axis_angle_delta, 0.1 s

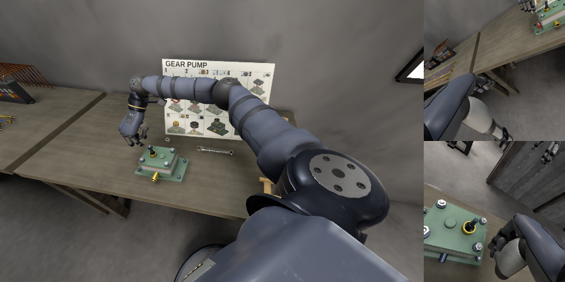R 586 -104 968, 0 0 -100, -38 92 0, 0, tips 21 44 80, 17 48 124, 6 43 74, -10 40 66, -22 38 59. L 400 399 1093, 0 0 -100, -87 50 0, 96, tips 15 12 123, 21 -106 124, 4 -106 125, -13 -107 122, -28 -104 102. Base. Head -42 48. Camera 109 -52 1418, 50 -45 -74, -67 -74 0

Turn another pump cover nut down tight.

right position: -0.8 -0.1 -0.5; thumb: 0.0 0.0 0.0; index: -0.1 0.0 0.1; middle: 0.0 0.0 0.0; ring: 0.0 0.0 0.0; little: 0.0 0.0 0.0
left position: -0.1 0.0 0.0
base: 0.0 0.0 0.0
